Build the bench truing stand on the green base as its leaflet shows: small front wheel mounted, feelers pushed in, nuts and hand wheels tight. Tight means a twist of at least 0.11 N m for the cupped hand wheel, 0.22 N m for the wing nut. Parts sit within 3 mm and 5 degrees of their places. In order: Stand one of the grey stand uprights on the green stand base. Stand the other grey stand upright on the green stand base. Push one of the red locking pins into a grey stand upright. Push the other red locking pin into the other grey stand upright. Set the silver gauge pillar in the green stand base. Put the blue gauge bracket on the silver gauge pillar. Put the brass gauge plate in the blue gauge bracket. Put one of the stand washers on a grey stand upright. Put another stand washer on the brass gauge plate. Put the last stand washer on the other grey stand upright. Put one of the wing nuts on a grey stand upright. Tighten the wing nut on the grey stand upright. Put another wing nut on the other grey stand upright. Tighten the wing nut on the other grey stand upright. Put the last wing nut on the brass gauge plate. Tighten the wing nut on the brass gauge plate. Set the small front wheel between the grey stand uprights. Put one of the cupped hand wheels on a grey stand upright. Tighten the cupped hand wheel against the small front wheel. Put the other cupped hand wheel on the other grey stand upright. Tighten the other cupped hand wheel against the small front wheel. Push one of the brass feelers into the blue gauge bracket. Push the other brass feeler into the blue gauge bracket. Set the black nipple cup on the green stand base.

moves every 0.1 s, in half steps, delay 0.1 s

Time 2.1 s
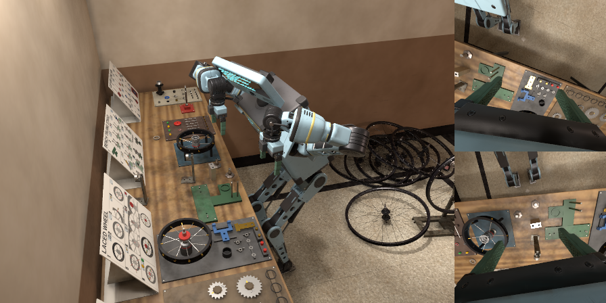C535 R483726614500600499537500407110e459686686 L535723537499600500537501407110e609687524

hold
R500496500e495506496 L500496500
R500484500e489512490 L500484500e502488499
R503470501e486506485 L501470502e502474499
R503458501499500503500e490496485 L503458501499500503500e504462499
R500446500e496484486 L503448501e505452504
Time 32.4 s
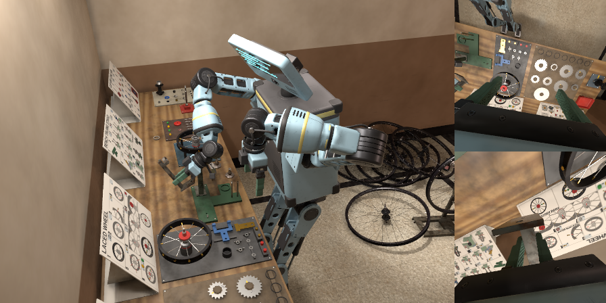C535 R438746542422560482512485402024e469664611 L513687470499600501524501403110e587642450

R523512499514490510500
R510514501506496506500
R504508499
hold
R501498502500500500500
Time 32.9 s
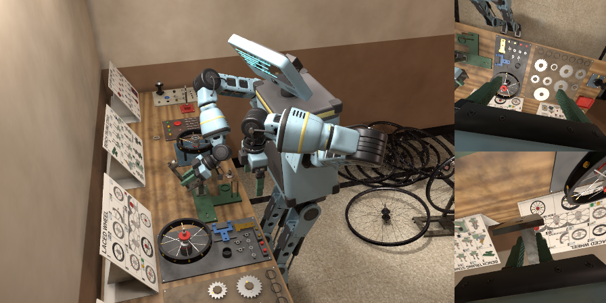C535 R443748542419555480523500403024e472663605 L513687470499600500524501403110e587642450

R500496500
R500496500
hold
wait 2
L499502498501500502500
L494502494501500504500
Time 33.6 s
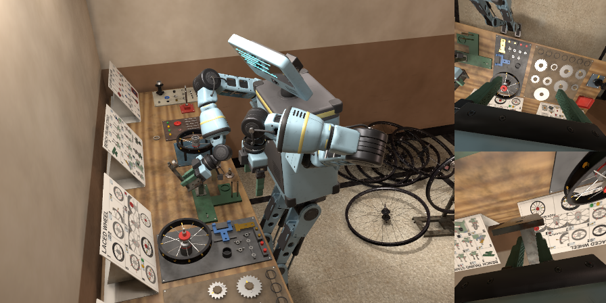C535 R444748542419555480523500403024e472663605 L513687470499600501524501403110e587642450

L491504489503500508500
L488506486503500512500e512518490
Re504494495 L485508484504502517500e516522487
L479510483505502518500e515526486
L473512477507502522500e514534481
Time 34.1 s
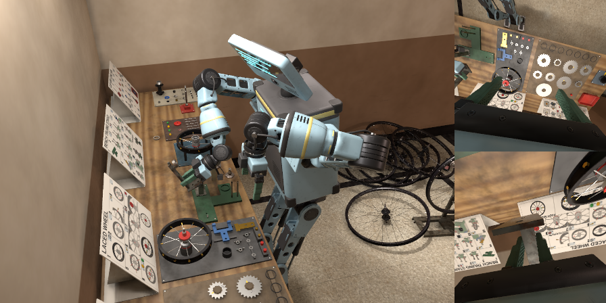C535 R443748542419555480523500403024e472663605 L510688467492600503524505403110e590646448

L469514475508502526500e517540479
L464512474507504529500e516546477
L459512474506506532500e513552477
L453516476505506533500e510558475
L447512477505506537500e507564474
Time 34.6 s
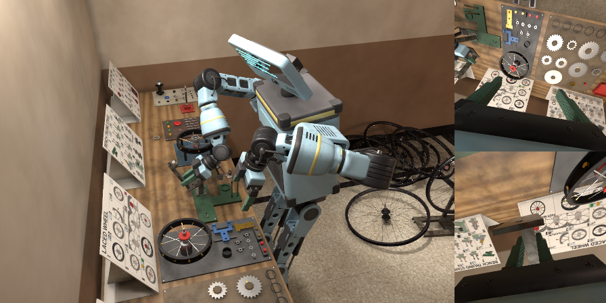C535 R444748542419555480523500403024e472663604 L502691460469595509519516403110e593658442

L443510482505508540500e502568475
L437510488503510541500e494572476
L430508496502512544500
L424504504502514547500
L417494516500516548500e468580480
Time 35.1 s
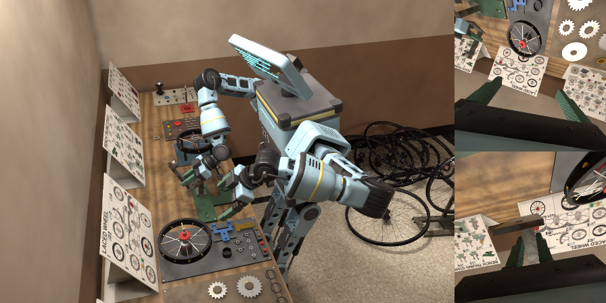C535 R444748542419555480523500403024e472663604 L485695455436575517502524403110e593677436

L415484527497518550500
L413474538495518554500e447572489
L409458548493518559500e441564493
L407438556491516563500e427558498
L411418558487514568500e418548503
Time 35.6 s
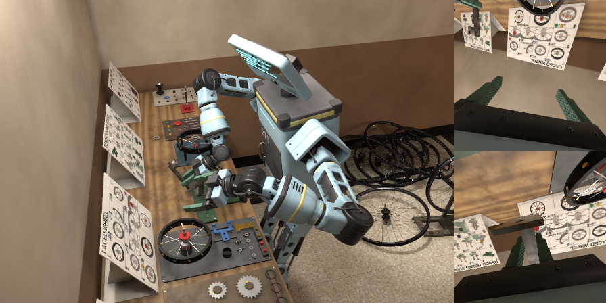C535 R444748542419555480523500403024e472663604 L461689463412537529475515404110e579697432

L418400565483514573500e412536508
L430386575481512577500e404524515
L444384582482512574500e403512520
L458392590484512570500e406500524
R503502501500498500500 L468414593485514565500e412492526
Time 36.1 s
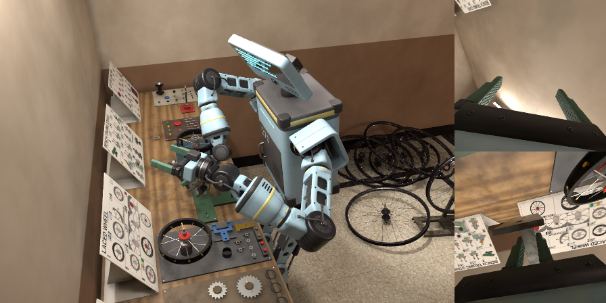C535 R443747542419555480523500403024e473662604 L440662481410482539465478409110e554706434

L480432594482518557500e420486528
R500494500 L491448599481522551500e426478529
L500474613476528547500e428472533
L512488621469532544500e434466534
L522506629464536540500
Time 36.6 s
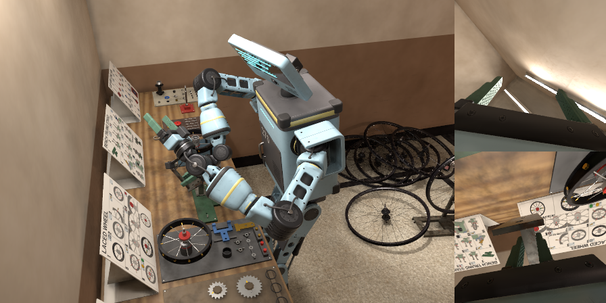C535 R444748542419555480524500403024e472663605 L435646509439450561469444423110e532701442

L531532631458538535500
L537552626450540530500
L541572614444542525500e454446542
L539590596439542521500e457448545
L535600575436538516500e465446545
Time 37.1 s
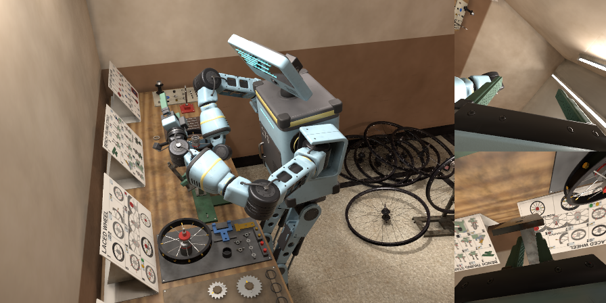C535 R443748542419555480524500403024e472662605 L442654540477466591471413460110e517689452

L532608553431534512500e469444544
L528610527429530508500
L518610502428526504500
L511598481430522503500
L506588462429518501500
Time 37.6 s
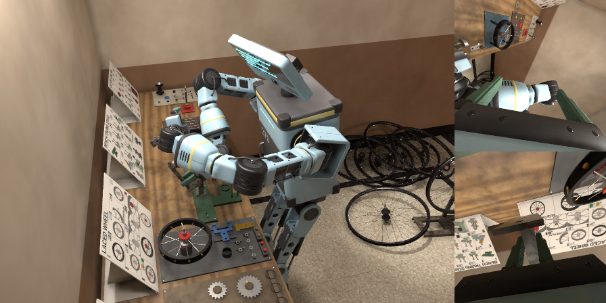C535 R444748542419555480524500403024e472662605 L450685555512532594479409534110e509674464

L502576448431512500500
L498558439435508499500
L496544431438504497500
L493530428441500498500
L493518428447498499500
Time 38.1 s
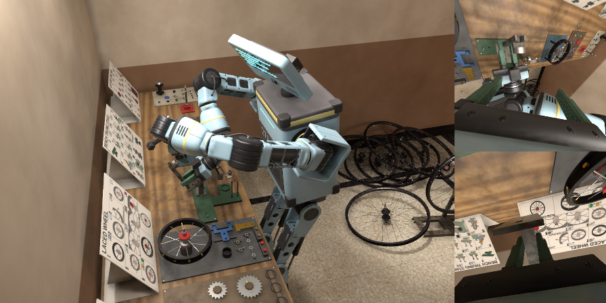C535 R444748542419555480524500403024e472662605 L451704540522580556483447583110e507662475

L494506432452498500500
L495498441457496500500
L496494450464496500500
L496492457471496500500e500488514
L499492465477496501500e498494508
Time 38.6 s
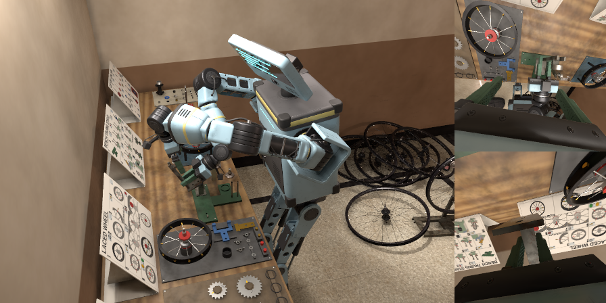C535 R444748542419555480524500403024e472662605 L449706523522596518480487597110e507653482

L500492474483496499500e501492509
L500492486490498499500
L499500496
hold
hold
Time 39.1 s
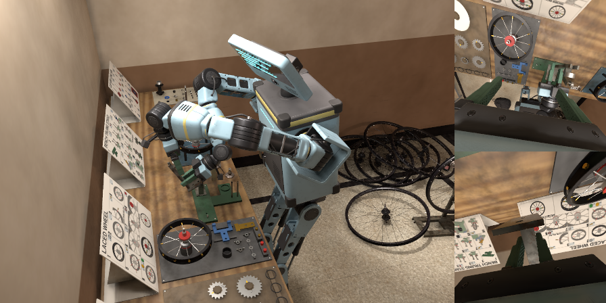C535 R444748542419555480524500403024e472663605 L449704517523597505477500597110e507652484

hold
L487506520500500500460
L473512539498500501460
L469514544498500501460
L473510539500500500462
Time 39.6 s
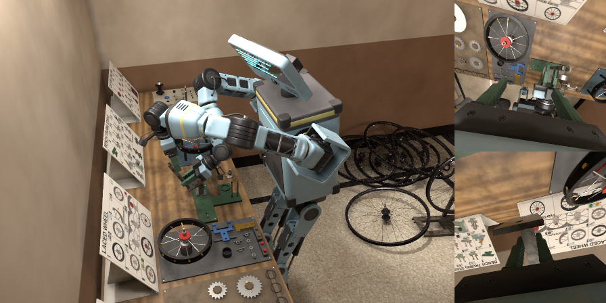C535 R444748542419555480524500403024e472662605 L445706522522597505477501597083e504654489

L475510535
L475510535501498502500
L474512536
L474510536
L474512536
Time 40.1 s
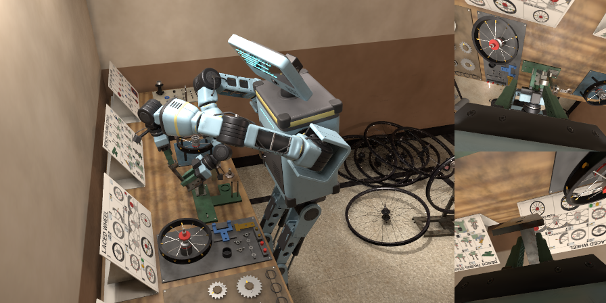C535 R444748542419555480524500403024e472662605 L437709532522597505476500597052e498659501

L475512535
L485522529
L495528518
L498522508
L499512503
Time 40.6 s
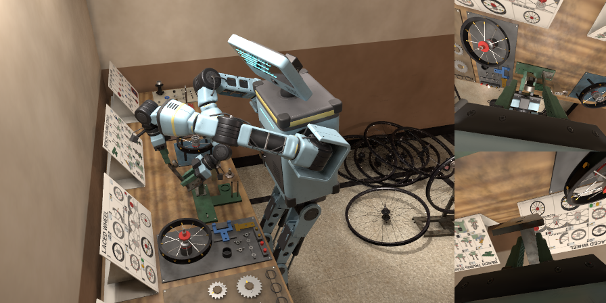C535 R443748542419555480524500403024e472662605 L433714539522597505476500597052e494666512

L501504502
hold
hold
hold
hold
L506514501
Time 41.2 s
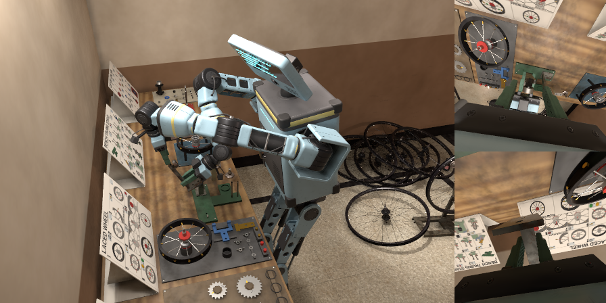C535 R444748542419555480524500403024e472662605 L433715540522597505476500597052e493667512

L510530501500500500488
L513536501
L511534502502498499500
L509532503
L509530503
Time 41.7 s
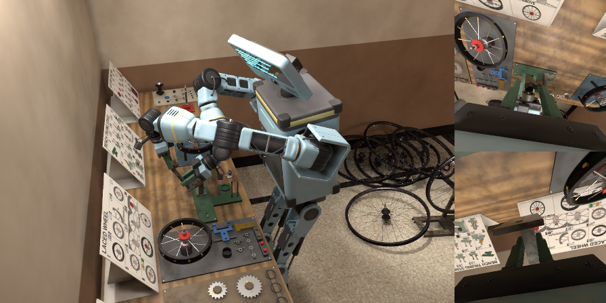C535 R444748542419555480524500403024e472662605 L435723540523597506475500597040e494667507

L508526502
L507524500
L504516502
L501506502
hold
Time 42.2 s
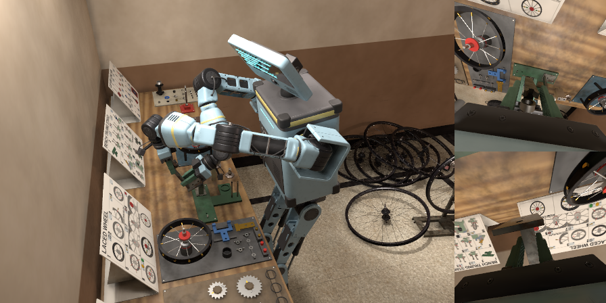C535 R444748542419555480524500403024e472662605 L437729540523597506475500597040e493669504

L500500500500500500460
hold
hold
hold
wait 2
R500500500500500500524
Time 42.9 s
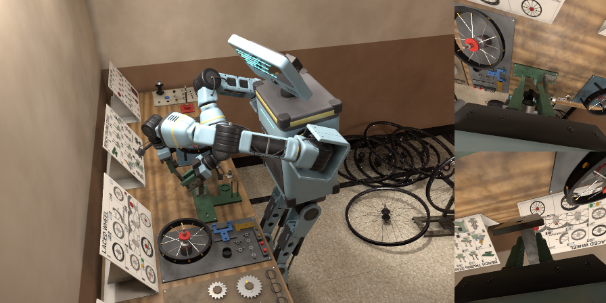C535 R443748542419555480524500403024e472662605 L437729540523597506475500597024e493669504

hold
hold
hold
R511494502
R529482507
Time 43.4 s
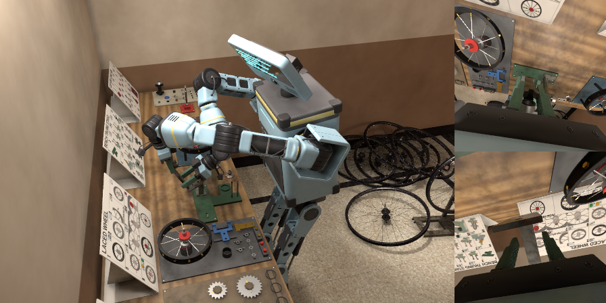C535 R443748542419555480524500403048e472662605 L437729540522597506475500597024e493669504

R548468511
R562458514
R561454524
R548456540
R517470558
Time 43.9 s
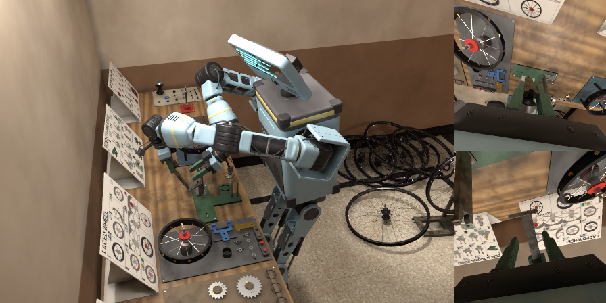C535 R455740545419555479524500403048e475655606 L437729540522597506475500597024e493669504

R474490574
R447502583e484486582
R438506588e487488590
R440504587e481508606
R442504586e471538631
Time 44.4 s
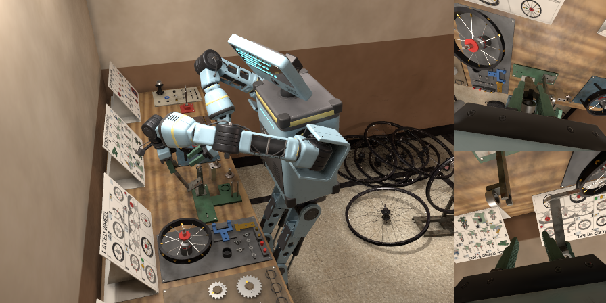C535 R449736565419555480524500403048e473649625 L437729540522597506475500597024e494669504

R443504585e476558645
R444506582e488568646
R453502567e502562620
R467504548e507550584
R481502526e506530546 L506498498502506499500
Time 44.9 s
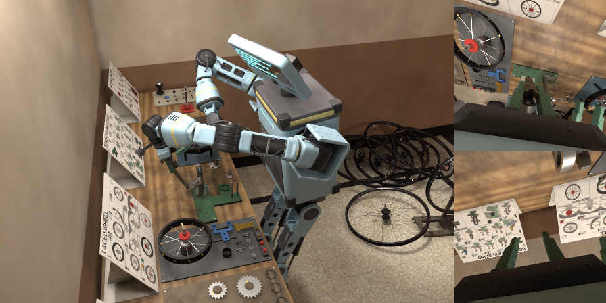C535 R435737585419555480524500403048e469663661 L437729541522597506475500597024e494669504

Re503514519 L512502500506516501500
R499500503 L520508501510530505500
L531514504514542510500
L537516505515548512500e515484450
L534514504514544510500e513490458
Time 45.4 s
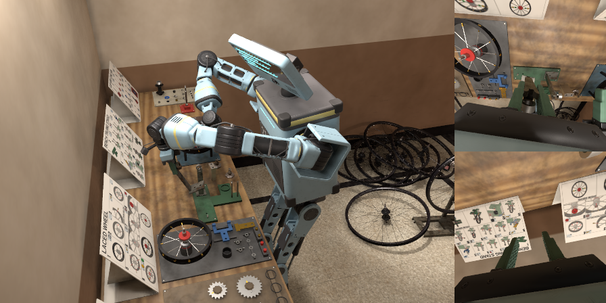C535 R431737590419555480524500403048e470667667 L441732541518598508497493600024e496667497

L529512505513540508500e511496462
L527510504512538507500
L527512504510538508500
L527510504509540511500
L529512505509540511500
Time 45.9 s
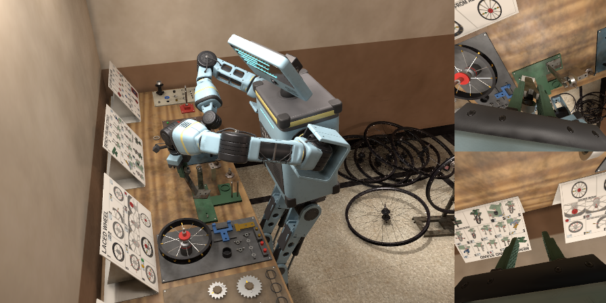C535 R431737590419555480524500403048e469667668 L449736542511599513536484592024e499666486

L528512503508536509500
L527510504507536510500
L528512503506540513500
L529514505506540513500
L527510504507536510500
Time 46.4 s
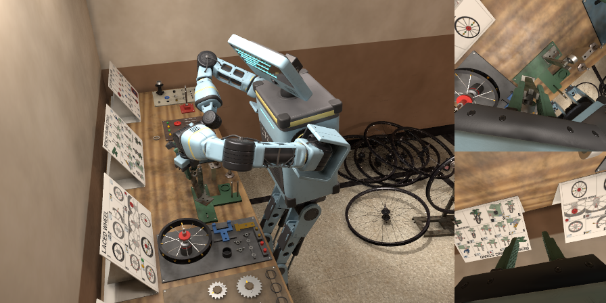C535 R431737590419555480524500403048e469667668 L455740543505599516565485574024e502667478

L527512504506540513500
L532516505507548517500e514504474
L537520505505548518500
L533520502503542515500
L523526502502530511500
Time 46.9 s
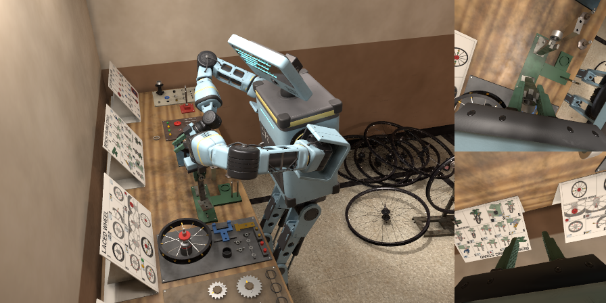C535 R431737590419555480524500403048e469667668 L464746545496598522593496537024e506669471

L511532502502516503500
L503526501
L502514499500500500500
L500502500
L503500501
